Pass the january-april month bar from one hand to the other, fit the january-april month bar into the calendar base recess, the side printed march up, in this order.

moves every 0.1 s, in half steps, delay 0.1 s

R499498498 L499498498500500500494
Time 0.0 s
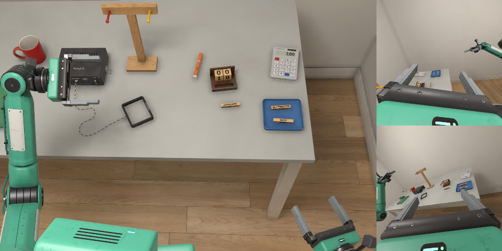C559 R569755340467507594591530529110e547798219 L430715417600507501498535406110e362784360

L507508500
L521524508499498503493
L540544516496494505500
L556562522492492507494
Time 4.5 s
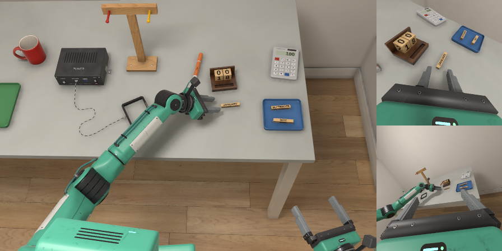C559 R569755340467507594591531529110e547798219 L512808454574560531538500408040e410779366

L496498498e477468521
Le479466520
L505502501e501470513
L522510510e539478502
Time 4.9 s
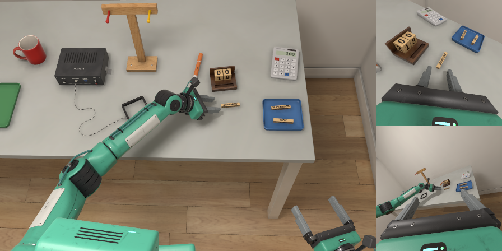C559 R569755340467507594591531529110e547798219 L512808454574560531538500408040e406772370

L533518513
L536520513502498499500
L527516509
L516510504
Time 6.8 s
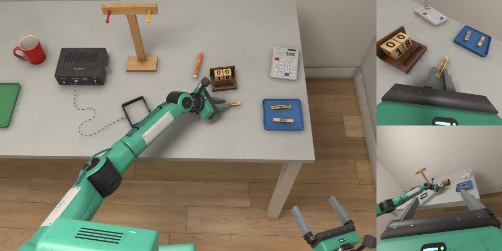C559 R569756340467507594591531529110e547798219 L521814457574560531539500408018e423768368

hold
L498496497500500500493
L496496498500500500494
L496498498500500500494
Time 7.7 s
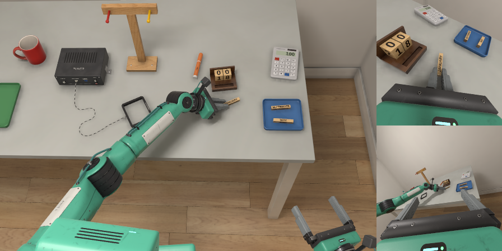C559 R569756340467507594591531529110e547798219 L521814457574560531539500408011e423768368

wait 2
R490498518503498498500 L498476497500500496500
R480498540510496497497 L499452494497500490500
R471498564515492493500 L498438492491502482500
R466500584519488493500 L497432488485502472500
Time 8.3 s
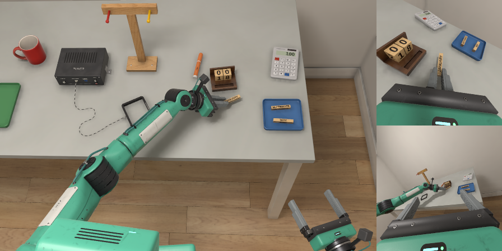C559 R566756348464502593590526534107e552802225 L521806457578556529538495408011e418768369

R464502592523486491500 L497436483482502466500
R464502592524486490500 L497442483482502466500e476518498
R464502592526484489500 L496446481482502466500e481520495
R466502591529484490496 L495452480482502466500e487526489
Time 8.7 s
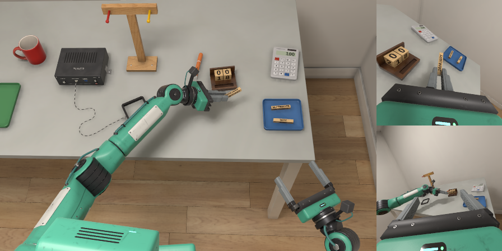C559 R559756369454488588587513548107e559812246 L520794454589539521533473410011e412773369

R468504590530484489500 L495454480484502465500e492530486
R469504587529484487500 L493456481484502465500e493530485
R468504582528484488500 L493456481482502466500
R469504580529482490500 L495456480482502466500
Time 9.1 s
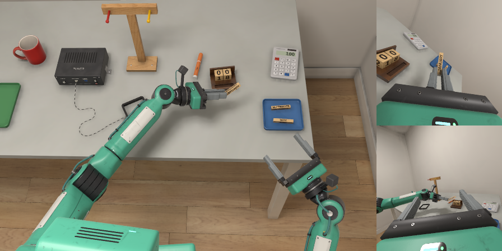C559 R553757386443476579582496558103e559818265 L519786450596521517525457413011e410778367

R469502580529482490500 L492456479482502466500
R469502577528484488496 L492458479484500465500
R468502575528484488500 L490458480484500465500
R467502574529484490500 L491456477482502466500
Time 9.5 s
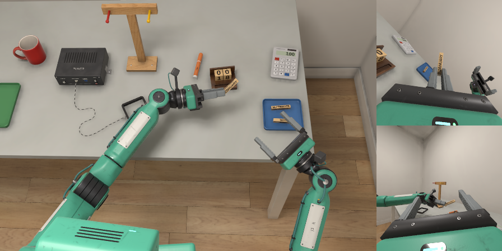C559 R547759403432465564573477565099e556822289 L518777447599499515511441420011e410785362

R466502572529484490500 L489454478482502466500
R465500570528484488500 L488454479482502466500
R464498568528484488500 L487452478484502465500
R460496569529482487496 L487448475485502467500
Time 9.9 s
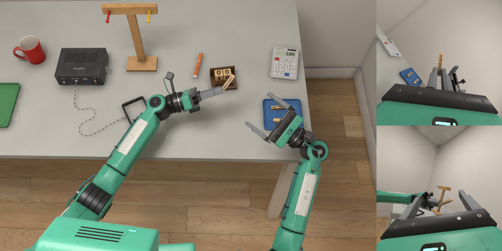C559 R539759421421459544560455566099e552818317 L515767442595474515492429430011e413793355

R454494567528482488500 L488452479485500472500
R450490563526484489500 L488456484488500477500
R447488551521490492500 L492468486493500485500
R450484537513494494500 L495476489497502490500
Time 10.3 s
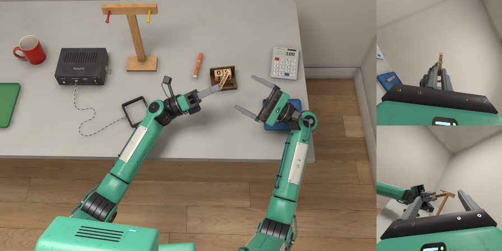C559 R528758435413458527549438561095e549810336 L513758439590460518480426436011e415798350

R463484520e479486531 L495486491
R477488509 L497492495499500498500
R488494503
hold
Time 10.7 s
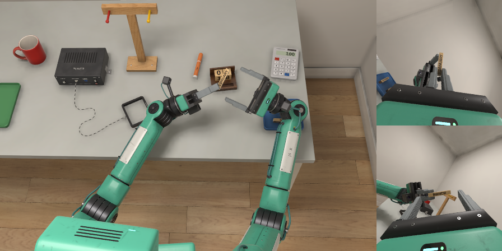C559 R523756438413458525547436561095e546809340 L513757438589458518478425437011e416798350

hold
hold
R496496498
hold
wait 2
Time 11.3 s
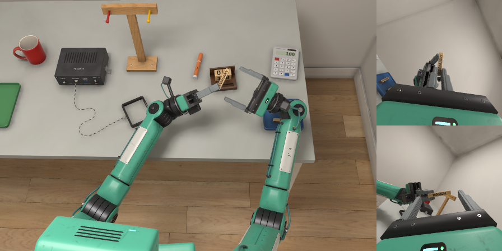C559 R523756439413458525548436561095e546809340 L513757438589459518478425437011e416798350

hold
hold
R497496495
hold
R498496497
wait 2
R487494501
R474488507
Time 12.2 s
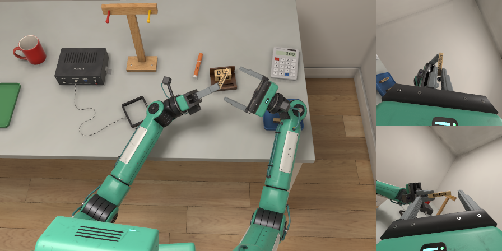C559 R523755438413458525548436561095e545809340 L513757438589459518478425437011e416798350

R469486507501500497500
R474488507
R481490504
R488494500
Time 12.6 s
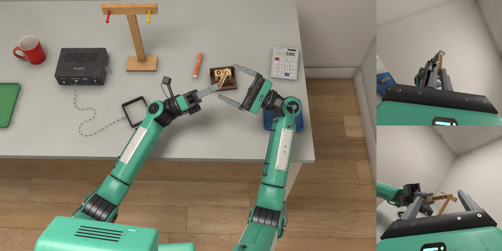C559 R517754440412459525547436561095e544808342 L513757438589459518478425437011e416798350

R493496497
R496498498
hold
R496498498500500500487
hold
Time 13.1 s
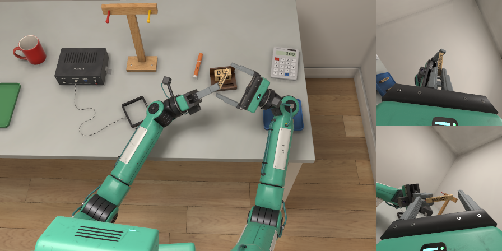C559 R516753441412459525547436561095e543808342 L513757438589459518478425437011e416798350

hold
R499496498
R499496498500500500460
R499498498500500500460
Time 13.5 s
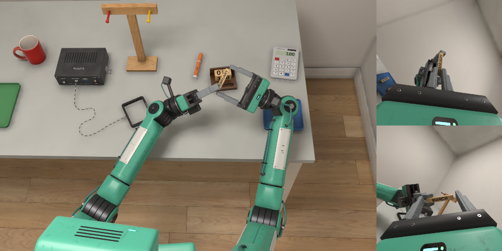C559 R516753441412459525547436561082e543808342 L513757438589459518478425437011e416798350

R498498497500500500490
R498496497500500500490
R498496497500500500490
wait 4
L499498498500500500529
